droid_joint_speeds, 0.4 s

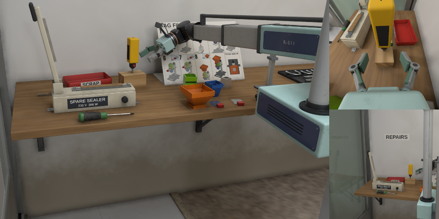R joints -12 84 180 180 62 -84 86, 816 370 897, -13 87 -47, 99 15 0, 80. Torso joints 605. Base. Camera -733 817 1296, 88 -31 -37, -32 -95 3

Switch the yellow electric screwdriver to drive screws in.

[-0.13, -0.03, 0.015, 0.015, 0.05, 0.07, 0.51, 0.16, 0.000, 0.000, 0.000, 0.000]
